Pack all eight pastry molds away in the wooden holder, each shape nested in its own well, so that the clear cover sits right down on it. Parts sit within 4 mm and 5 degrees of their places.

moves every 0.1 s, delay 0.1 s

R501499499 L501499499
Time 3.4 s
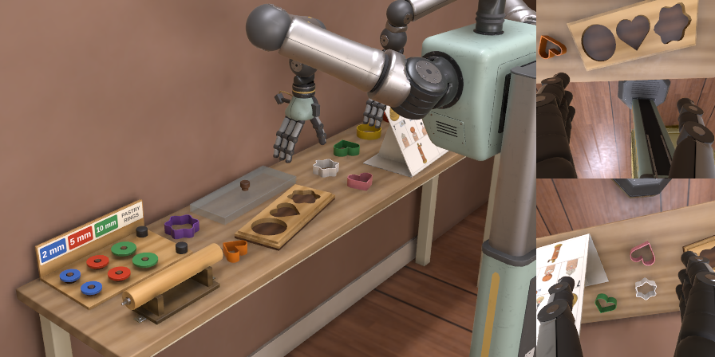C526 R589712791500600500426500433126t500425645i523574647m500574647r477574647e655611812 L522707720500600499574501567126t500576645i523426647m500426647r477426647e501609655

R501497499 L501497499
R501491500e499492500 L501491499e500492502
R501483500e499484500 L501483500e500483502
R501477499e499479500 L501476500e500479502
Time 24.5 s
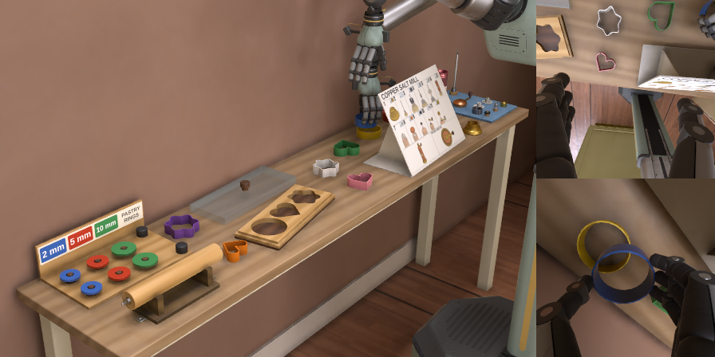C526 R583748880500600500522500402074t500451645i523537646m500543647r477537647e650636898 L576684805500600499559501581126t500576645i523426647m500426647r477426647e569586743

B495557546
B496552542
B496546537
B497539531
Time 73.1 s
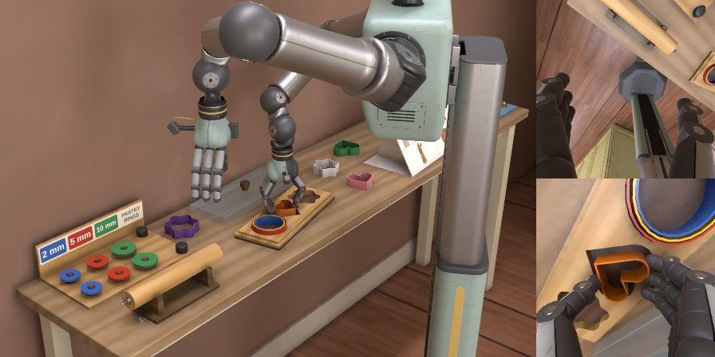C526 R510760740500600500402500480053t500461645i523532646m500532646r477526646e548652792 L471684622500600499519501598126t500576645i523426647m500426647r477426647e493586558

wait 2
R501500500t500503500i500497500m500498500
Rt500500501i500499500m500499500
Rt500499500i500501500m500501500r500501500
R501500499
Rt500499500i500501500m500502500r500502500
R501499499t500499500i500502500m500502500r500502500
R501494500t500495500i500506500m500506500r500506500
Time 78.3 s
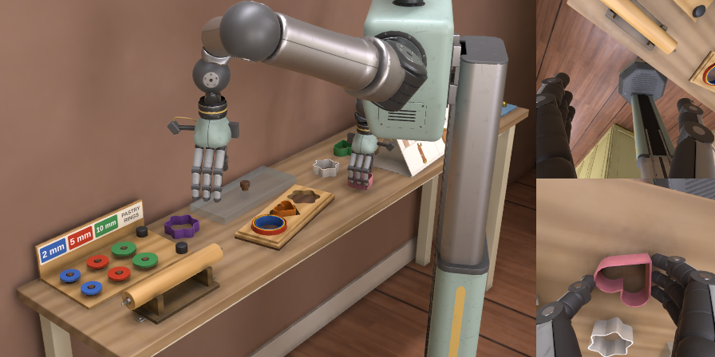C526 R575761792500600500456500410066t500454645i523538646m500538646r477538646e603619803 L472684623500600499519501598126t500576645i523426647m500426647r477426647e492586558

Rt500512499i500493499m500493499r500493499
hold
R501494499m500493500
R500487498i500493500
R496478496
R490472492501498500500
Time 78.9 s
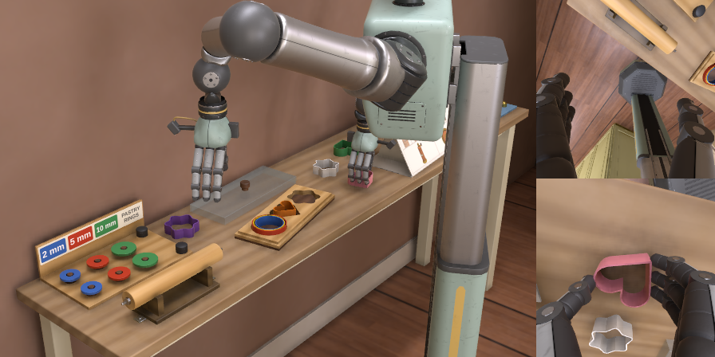C526 R575758792500600500456500410065t500454645i523537646m500537647r477537646e606616802 L472684623500600499519501598126t500576645i523426647m500426647r477426647e492586558

R475477483501493500500
R462487473500489500500
R455494468500486500500
R456497468500485500500
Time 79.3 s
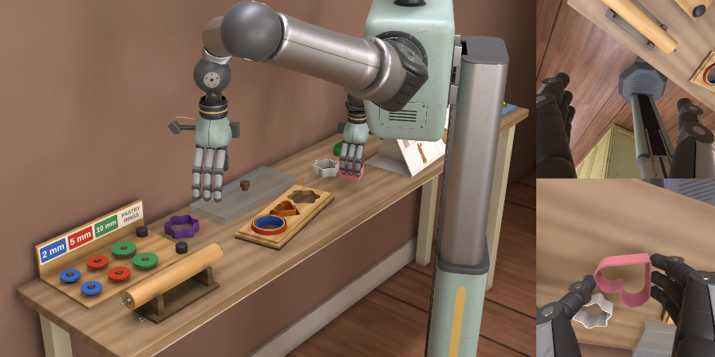C526 R562750783500600500467500406065t500454645i523537647m500537647r477537646e602619804 L472684622500600499519501598126t500576645i523426647m500426647r477426647e492586558

R457498467500485500500
R458498465500485500500
R460498463500484500500
R461497462500485500500
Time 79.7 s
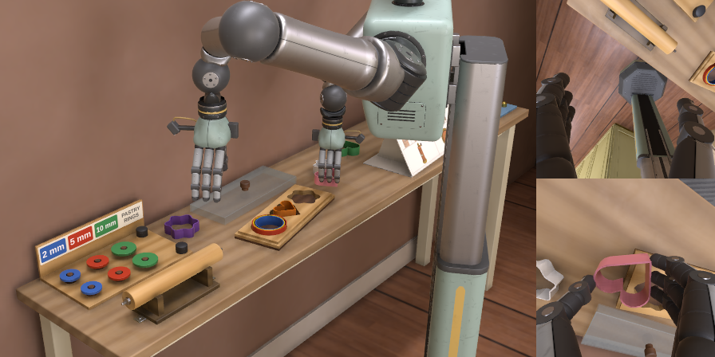C526 R545749771500600500487500401065t500454645i523537647m500537647r477537646e590628805 L471684623500600499519501598126t500576645i523426647m500426647r477426647e492586558

R462497462501485500500e450526494
R462498461501485500500e446523491
R465499462500486500500
R469499463500487500500
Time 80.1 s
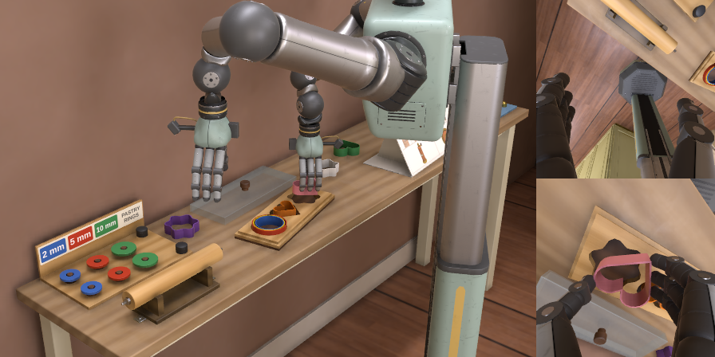C526 R527749755500600500510500401065t500454645i523537647m500537647r477537646e570639803 L472684623500600499519501598126t500576645i523426647m500426647r477426647e493586558

R476500469500490500500
R481502476500494501500
R490505485
R496506493
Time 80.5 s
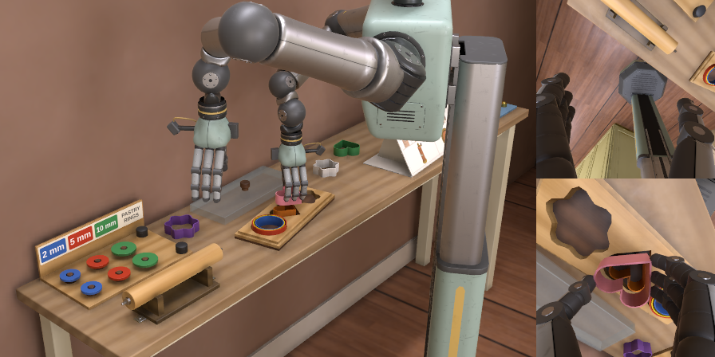C526 R515749741500600500525500403065t500454645i523537647m500537647r477537646e553646797 L471684622500600499519501598126t500576645i523426647m500426647r477426647e493586558

R500504498500500500500
hold
hold
R501499499
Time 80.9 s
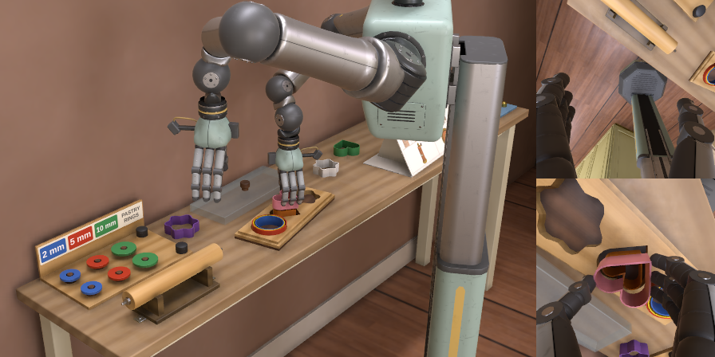C526 R514751740500600500525500403065t500454645i523537647m500537647r477537646e551648795 L472684622500600499519501598126t500576645i523426647m500426647r477426647e493586558

hold
R500501500
R499502501
R499504500
R500505500
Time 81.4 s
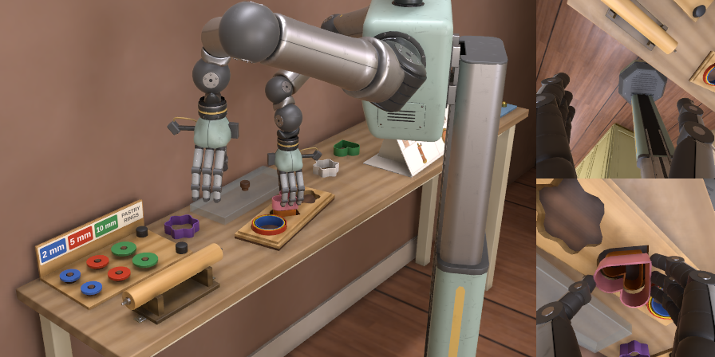C526 R514752740500600500525500403065t500454645i523537647m500537647r477537646e551648795 L472684622500600499519501598126t500576645i523426647m500426647r477426647e493586558

R501508500
R501512500
R501513499
R501511500
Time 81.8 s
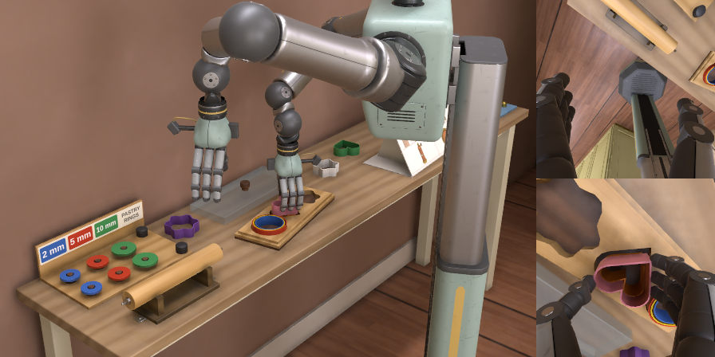C526 R514757740500600500525500403065t500454645i523537647m500537647r477537646e551650794 L472684622500600499519501598126t500576645i523426647m500426647r477426647e493586558

R501508500
R500505499
hold
hold
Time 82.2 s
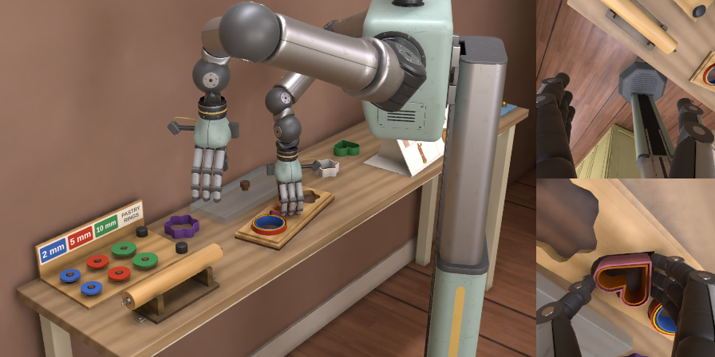C526 R513760740500600500525500403065t500454645i523537647m500537647r477537646e550652793 L472684622500600499519501598126t500576645i523426647m500426647r477426647e493586558

R501500500t500509500i500495499m500495499r500495500
Rt500503500i500498500m500498500r500498500
R502500500500500500500t500499500i500501500m500501500r500501500
hold
R501500500i500501500m500501500r500501500
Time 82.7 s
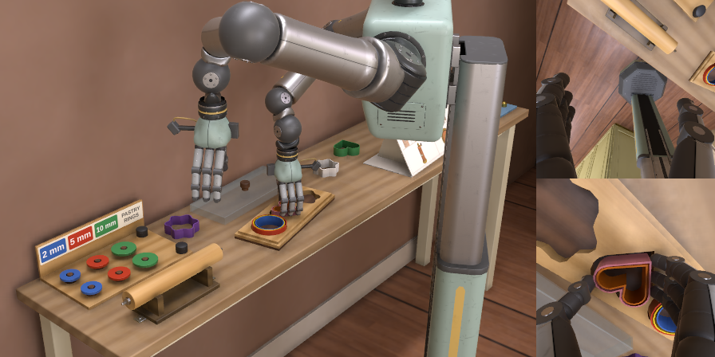C526 R514760740500600500525500403068t500452645i523538647m500538647r477538646e550652794 L471684622500600499519501598126t500576645i523426647m500426647r477426647e493586558

Rt500499500i500501500m500502500r500501500
R501495500t500497500i500504500m500504500r500503500
R502489501t500493500i500510500m500510500r500509500
R504481509500499500500t500490500i500513500m500513500r500513500
R507478520500498500500t500489500i500514500m500514500r500514500
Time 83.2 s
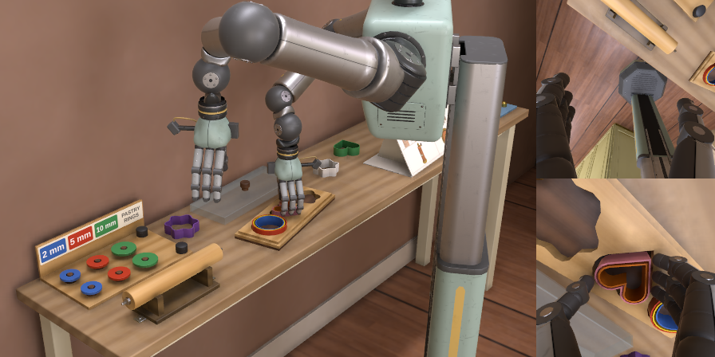C526 R514758740500600500526500403075t500450645i523542647m500542647r477541647e551651794 L471684622500600499519501598126t500576645i523426647m500426647r477426647e493586558

R512482535500496500500t500489500i500513500m500512500r500513500
R517490545500493500500t500490500i500511500m500510500r500511500e534474518
R519494551500491500500
R519496553500491500500t500497500i500503500
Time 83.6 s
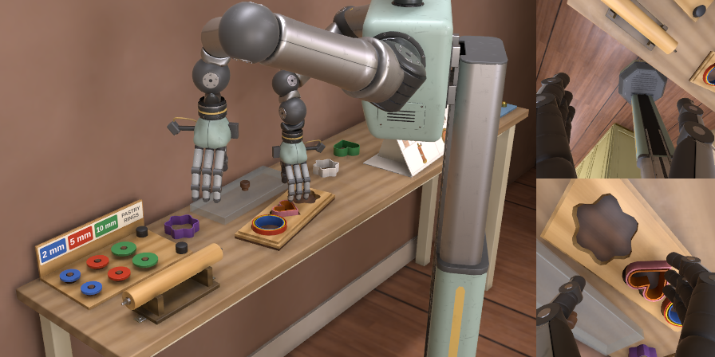C526 R519751756500600500533500406105t500436645i523560647m500559647r477559647e567639802 L472684622500600499519501598126t500576645i523426647m500426647r477426647e493586558

R520497552500491500500t500501500
R520496551500491501500t500502500
R520496549500491501500
R521496550500491500500
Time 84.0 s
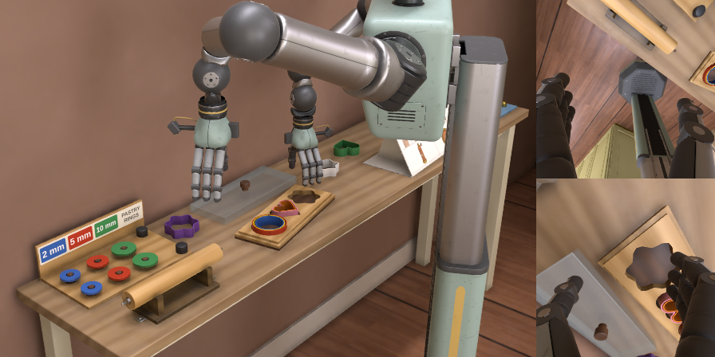C526 R527749776500600500544500410107t500436645i523561647m500561647r477561647e579633805 L472684623500600499519501598126t500576645i523426647m500426647r477426647e493586558

R523496550501491500500
R523496550501491500500
R523496548500491500500
R524495548500491500500
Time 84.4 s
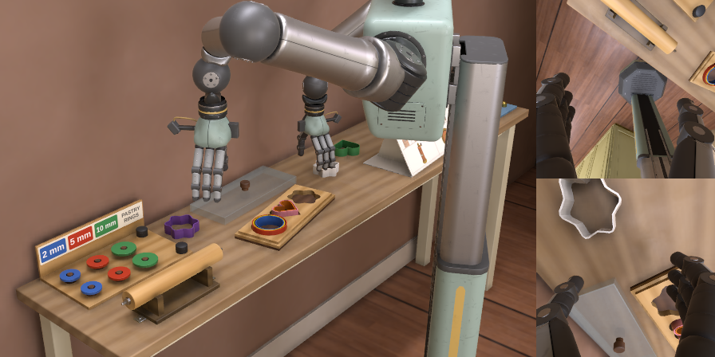C526 R537748799500600500556500417106t500437645i523561647m500561647r477561647e591626805 L472684623500600499519501598126t500576645i523426647m500426647r477426647e493586558

R525495547500491501500
R526496548500491501500
R527496548501491500500
R527496546501491500500
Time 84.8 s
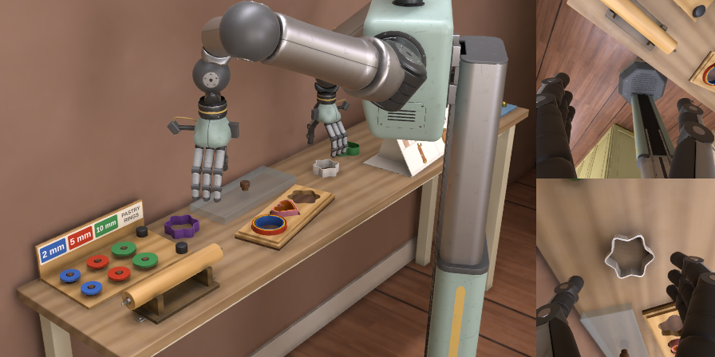C526 R547746820500600499567500426106t500437645i523561647m500561647r477561647e598621804 L472684623500600499519501598126t500576645i523426647m500426647r477426647e493586558

R528497546500492500500
R528498546500492500500
R527501542501492500500
R525506538501492500500
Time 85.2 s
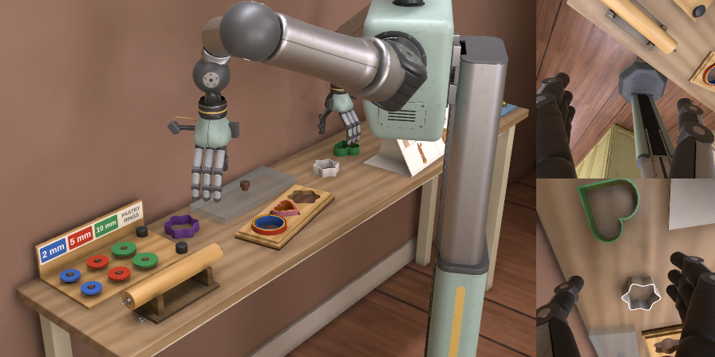C526 R559745841500600499576499435106t500437645i523561647m500561647r477561647e599621804 L472684623500600499519501598126t500576645i523426647m500426647r477426647e493586558

R518513527501494500500
R511518516500497500500
R505516507
R503511502501500500500
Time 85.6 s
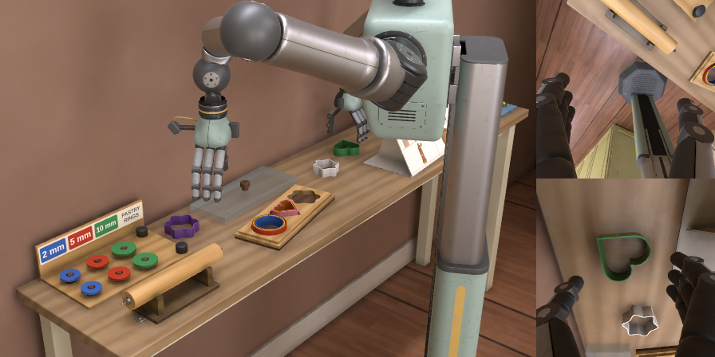C526 R568752854500600499582499442106t500437645i523561647m500561647r477561647e593627805 L472684623500600499519501598126t500576645i523426647m500426647r477426647e493586558

R501504499
hold
hold
hold
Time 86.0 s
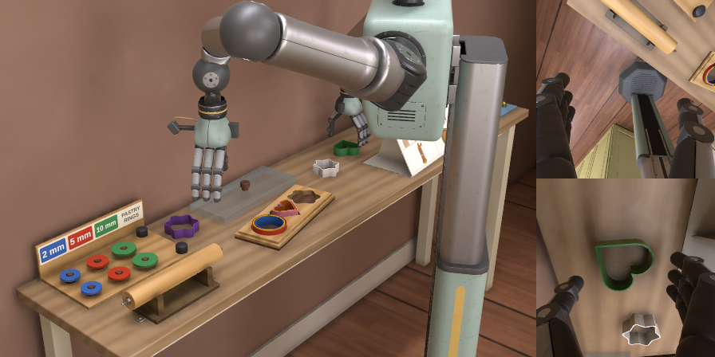C526 R568754854500600500582500442106t500437645i523561647m500561647r477561647e592628805 L472684623500600499519501598126t500576645i523426647m500426647r477426647e493586558

R500503499t500502500i500499500m500499500r500499500
R501507499t500505500i500496500m500496500r500495500
R501512499t500508500i500492500m500492500r500492500
R501514500t500511500i500490500m500490500r500490500
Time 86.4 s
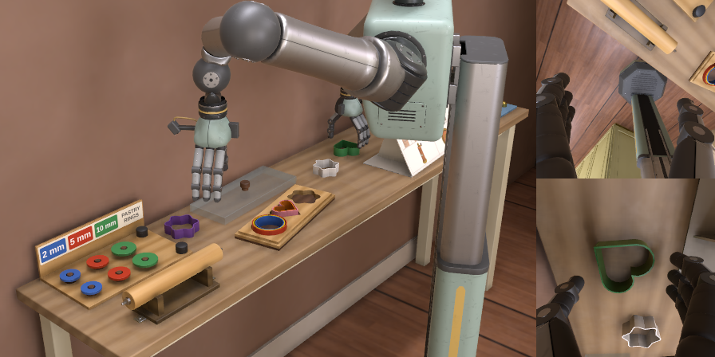C526 R568756854500600500582500442101t500439645i523559647m500559647r477558647e591630805 L472684623500600499519501598126t500576645i523426647m500426647r477426647e493586558

R501511499i500489500m500489500r500489500
R501506499t500507500i500489500m500489500r500489500
R501502499t500505500i500496500m500496500r500495500
R501500499t500506500i500496500m500496500r500495500
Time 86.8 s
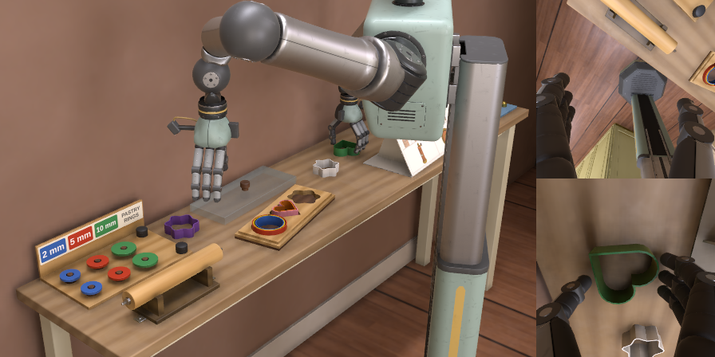C526 R568761854500600500582500442082t500448645i523548647m500547647r477547647e589633805 L472684623500600499519501598126t500576645i523426647m500426647r477426647e493586558

Rt500507500i500496500m500496500
Rt500499500i500498500m500498500
Rt500503500i500496500m500495500r500496500
Rt500507500i500494500m500494500r500494500
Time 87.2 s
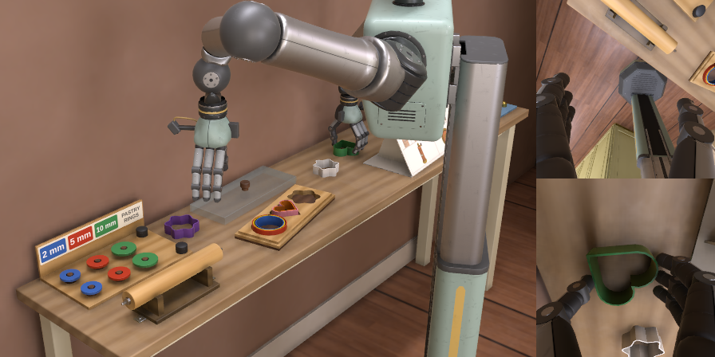C526 R568761854500600500582500442075t500451645i523544647m500544647r477543647e589633805 L472684623500600499519501598126t500576645i523426647m500426647r477426647e493586558

Rt500509500
Rt500511499i500492499m500492499r500493499
R501498499t500511499i500491499
R501493499m500491499
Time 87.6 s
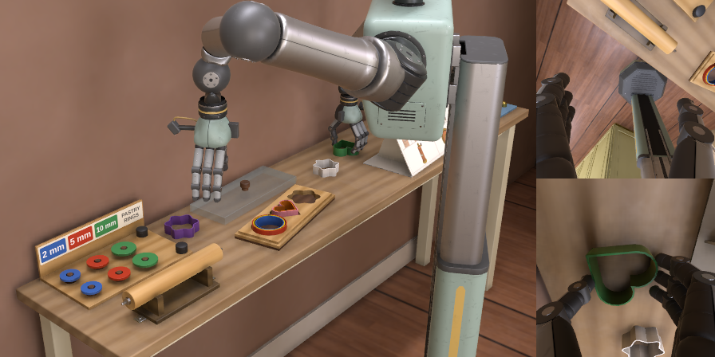C526 R568761854500600500582500442072t500453645i523543647m500542647r477537647e589633805 L472684623500600499519501598126t500576645i523426647m500426647r477426647e493586558

R500487498t500509499m500492499
R498478494t500507500i500493500m500493500r500500501
R495472488500503500500t500506500i500494500m500494500r500501501
R490477476500510500500t500505500m500495500r500502500
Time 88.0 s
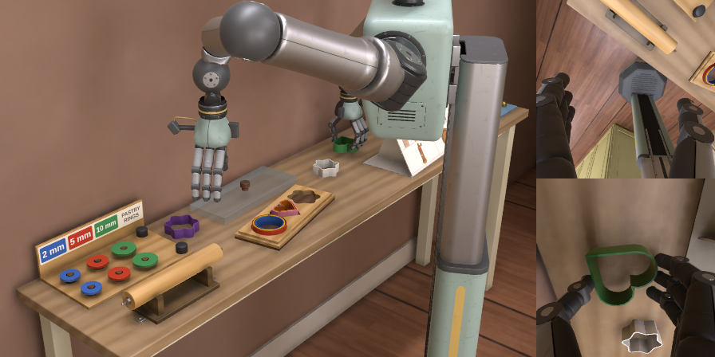C526 R567755853500600500581500442072t500453645i523543647m500542647r477534646e594627805 L472684623500600499519501598126t500576645i523426647m500426647r477426647e493586558

R484486465500517500500i500495500
R482494460500521500500t500504500
R482497462499522500500t500505500
R482498462499522500500t500507500
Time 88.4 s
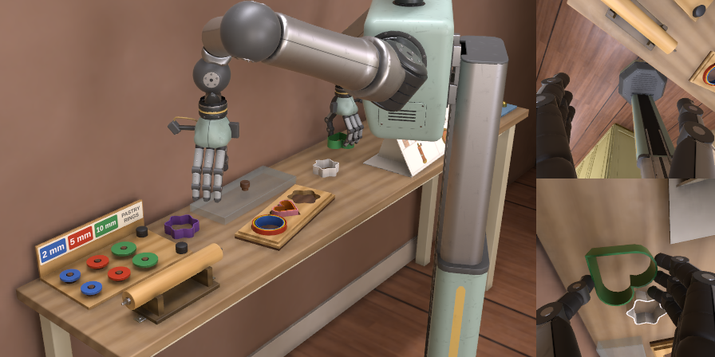C526 R561750841500600501567500425072t500452645i523543647m500542647r477535646e598622804 L472684623500600499519501598126t500576645i523426647m500426647r477426647e493586558

R482498462500522500500i500494499
R483499462500522500500r500499500
R483498462499523500500
R482498461499523500500i500495500
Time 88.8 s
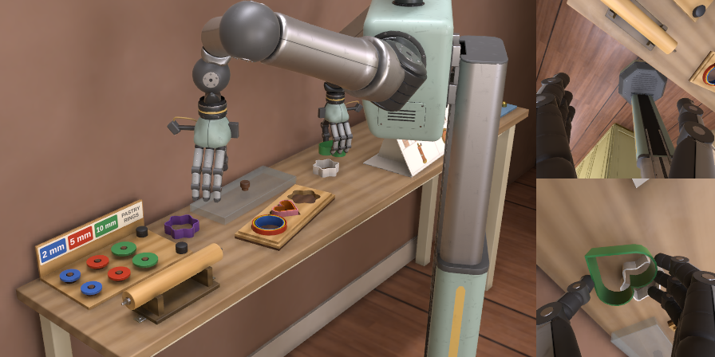C526 R553750825500600501538501408072t500452645i523542647m500542647r477536646e598621804 L472684623500600499519501598126t500576645i523426647m500426647r477426647e493586558

R482498461500523500500
R483499462500523500500
R482498461499523500500
R482498462499523500500
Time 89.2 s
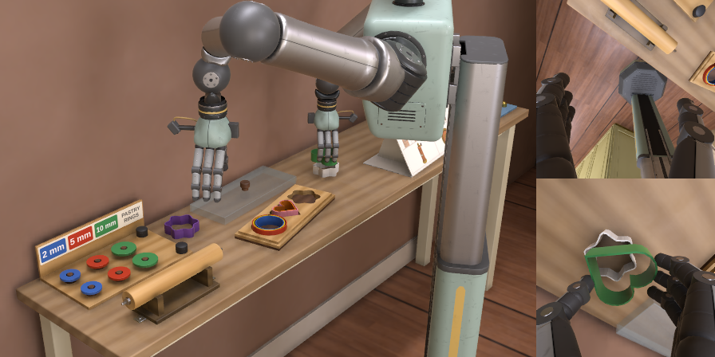C526 R544749806500600500500500400072t500452645i523543647m500542647r477535646e595623805 L472684623500600499519501598126t500576645i523426647m500426647r477426647e493586558

R482498461500523499500
R483498462500522499500
R482498461500523500500
R483499461500523500500
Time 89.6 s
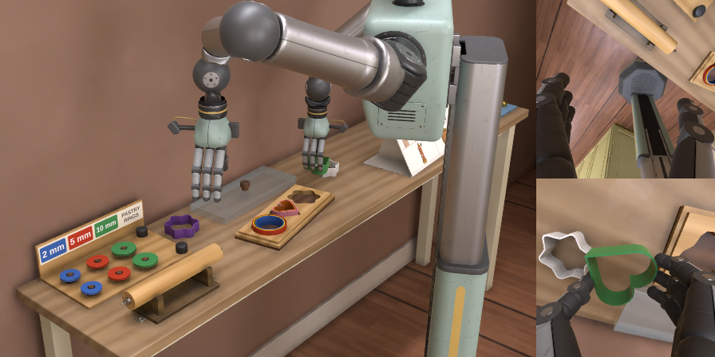C526 R536749792500600500471500404072t500452645i523543647m500542647r477535646e590627805 L472684623500600499519501598126t500576645i523426647m500426647r477426647e493586558

R483499462500523500500e475514499
R482498462500523500500
R482498462500523500500
R483499461500523499500
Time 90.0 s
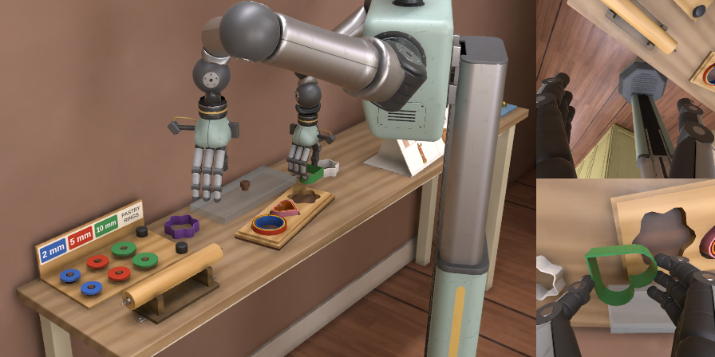C526 R528749776500600500440500420072t500452645i523543647m500542647r477535646e581633805 L472684623500600499519501598126t500576645i523426647m500426647r477426647e493586558

R483498463500523500500t500506500r500501500
R482498462500523500500
R483499462500523500500
R482499462500523500500
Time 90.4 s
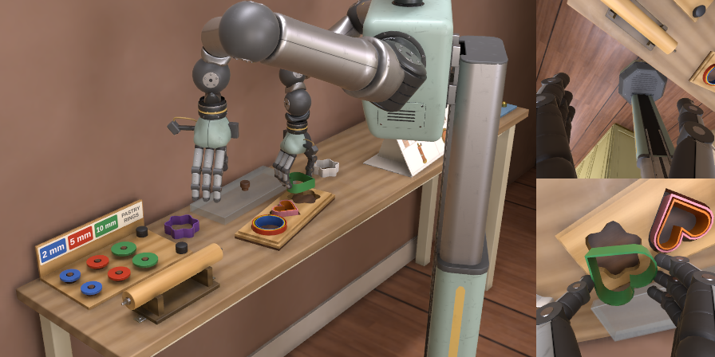C526 R520749759500600500417500445072t500452645i523542647m500542647r477535646e568641802 L472684623500600499519501598126t500576645i523426647m500426647r477426647e493586558

R484500464500521500500
R485501468500515500500
R488503473500510500500
R493505483
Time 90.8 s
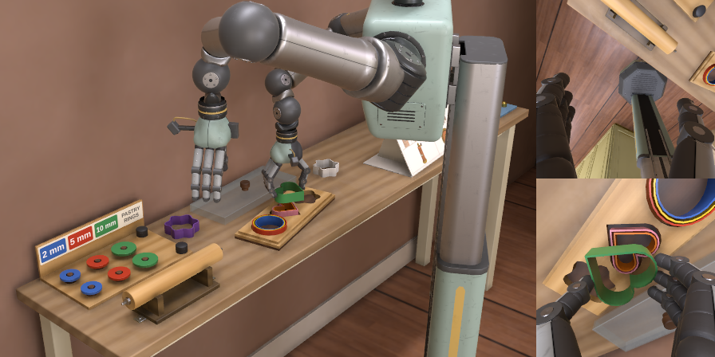C526 R512749744500600500404500471072t500452645i523542647m500542647r477536646e555649796 L471684622500600499519501598126t500576645i523426647m500426647r477426647e493586558

R498506492
hold
hold
hold
